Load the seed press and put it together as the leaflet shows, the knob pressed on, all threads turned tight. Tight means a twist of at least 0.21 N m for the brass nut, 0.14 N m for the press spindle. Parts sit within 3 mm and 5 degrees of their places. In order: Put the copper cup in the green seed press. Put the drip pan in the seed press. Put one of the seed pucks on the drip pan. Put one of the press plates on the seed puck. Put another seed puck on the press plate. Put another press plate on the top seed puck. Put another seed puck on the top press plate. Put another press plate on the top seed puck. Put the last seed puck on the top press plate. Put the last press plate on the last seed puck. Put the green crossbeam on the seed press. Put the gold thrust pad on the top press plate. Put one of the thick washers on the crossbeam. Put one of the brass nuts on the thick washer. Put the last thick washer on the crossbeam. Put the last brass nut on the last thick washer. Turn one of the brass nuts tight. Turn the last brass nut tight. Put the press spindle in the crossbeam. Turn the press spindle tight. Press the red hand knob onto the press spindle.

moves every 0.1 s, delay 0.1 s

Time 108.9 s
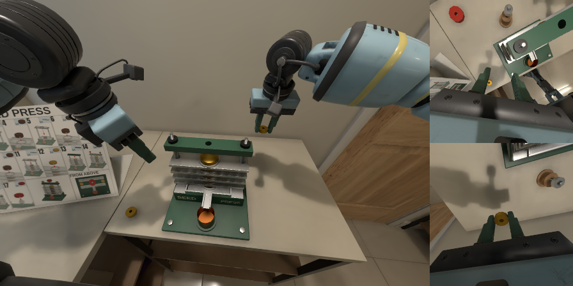C542 R534571338501599515401500510029e593528282 L455565304518597518571500430046e375524274 E505542

R476467464 L464535481494490505500e479517479
R475467464 L467539483493490505500
R475468464 L472542486494490505500
R476471465e488477494 L478546488494490505500
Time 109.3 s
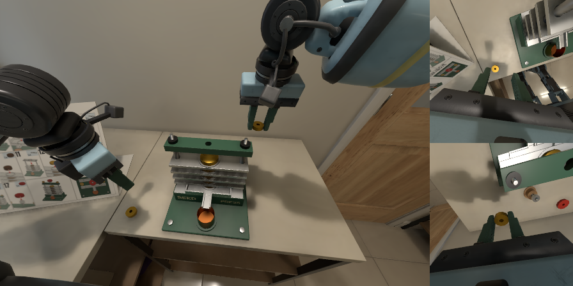C542 R523557322501599516401500510029e591519280 L440582296508599511581500441046e365532265 E505542

R479478468 L486548492494490504500
R482488473500500500500 L491548495494490504500
R489501484 L496540497495492503500e504509508
R495510493 L499530499496495502500
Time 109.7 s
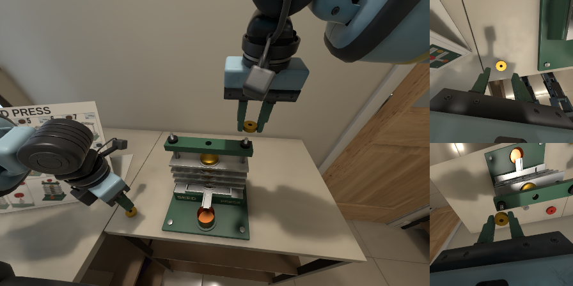C542 R515549309502599516401500510029e587511278 L434602293501600502589500454046e363540263 E505542

R498510498 L500515500
L500505499499499500500
R500500500
hold
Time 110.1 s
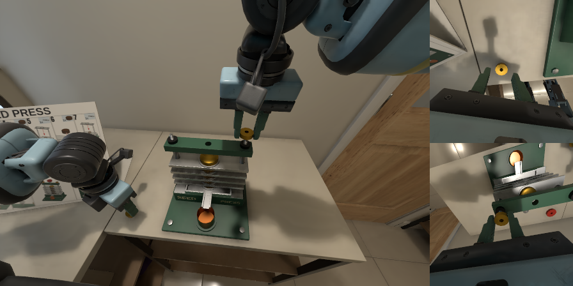C542 R514552308501599516401500510029e586512278 L434608293500600499590500457046e364542265 E505542

hold
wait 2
R501500501
hold
hold
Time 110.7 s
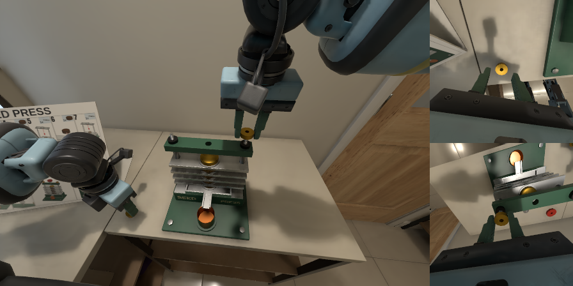C542 R514553308501599516401500510029e586512278 L434608293500600500590500457046e364542265 E505542

hold
R500501499 L500508501
R500502499499500501500 L500517501
R500503500 L500519500
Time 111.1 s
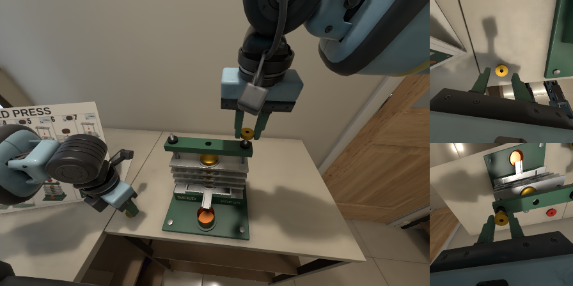C542 R514553308501599516401500510029e587512278 L434611293500600500590500457046e364543266 E505542

R500502500 L500515500
R500502499 L500509500
R501502500 L500503500501500500473
R500502500
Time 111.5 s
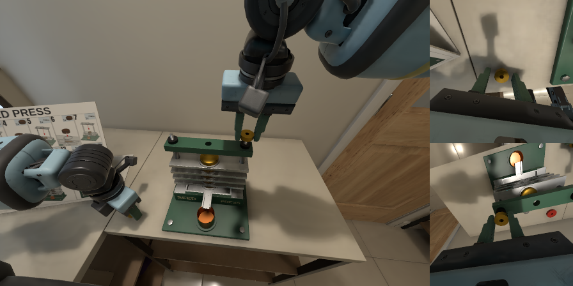C542 R514554308501599515401499510029e587513278 L434616293500600500590500457044e364545267 E505542

R500503501
hold
R500502500
R500503499
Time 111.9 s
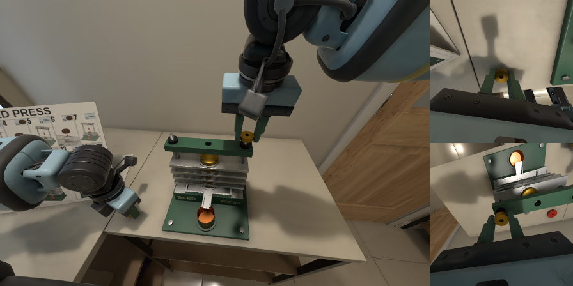C542 R514555308501599515401499510029e587514279 L434616293500600500590500457027e364545266 E505542

R500504499 L500498500500500500490
R500503500 L500489500
L500480500
L500476500
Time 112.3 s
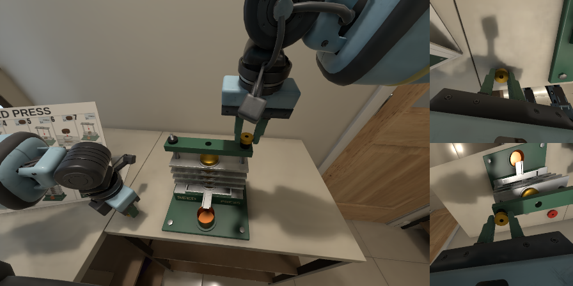C542 R514556308501599515401499510028e587514279 L434613293500600500590500457027e364545266 E505542

L501478500
L501487500
L500496500
hold
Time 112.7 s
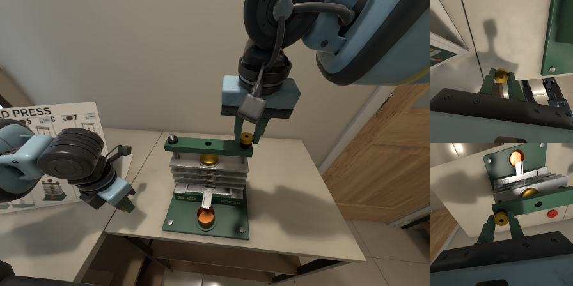C542 R514556308501599515401499510028e587514279 L434606293500600500590500457027e364542265 E505542

hold
R500501500500500500513 L500488500500496500500e500493500
Re500499499 L500475500500491500500e500487498
L500462500500487500500
R500501499498500500500 L500454500499483500500
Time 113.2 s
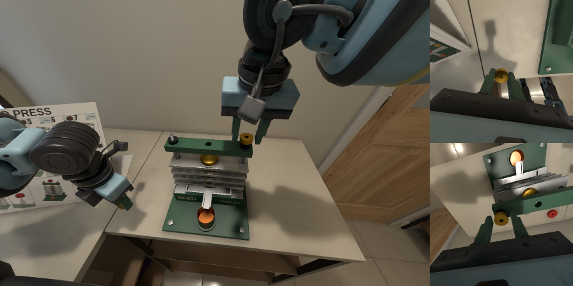C542 R514556308501599515401499510041e587514279 L434600293500600501593500463027e364539264 E505542

R500499500492500501500 L501448500500481500500
R501501501486496501500 L501448500500481500500
R501501501490477500500 L500448501499482500500e506477499
R500500500496457499500 L500449501499482500500e507475499
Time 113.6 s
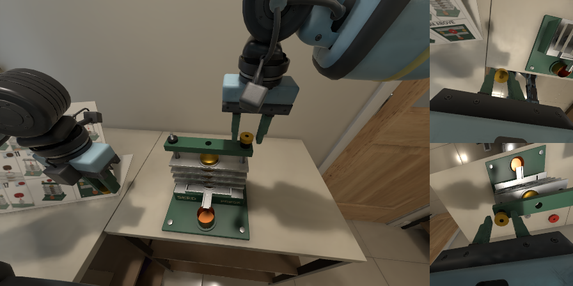C542 R515556308500600504400499508041e586516280 L434578293500600501599500489027e364532263 E505542

R500499499500448499500 L502451500500481501500
R500500500500446500500 L504454501500481500500
R500501500500446500500 L509459505500482500500
R500500501500450500478e499508503 L514463508500483500500
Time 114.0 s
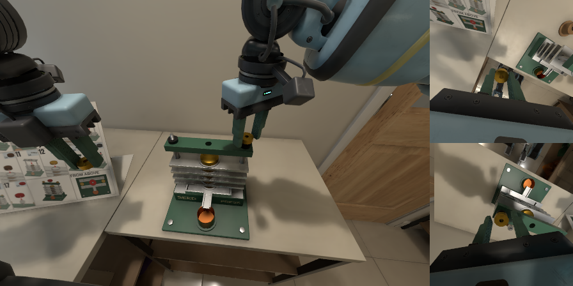C542 R515556308500600500420500440041e585521283 L435557293500600500598500518027e368522264 E505542

R500500500500469500500 L522468512500483500500e524473512
R500500500500489500500 L530473515500483500500e530471515
L537481519500483500500e535474518
L541491522500482500500
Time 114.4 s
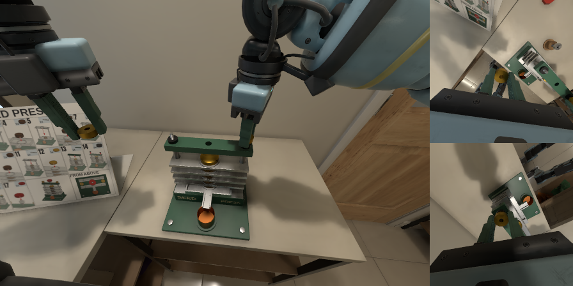C542 R515556308499600500457500410028e585523284 L444542298500600499590501543027e378510269 E505542

L543501523501482500500
L543509522501482500500
L537517519500482500500
L529522516500483499500
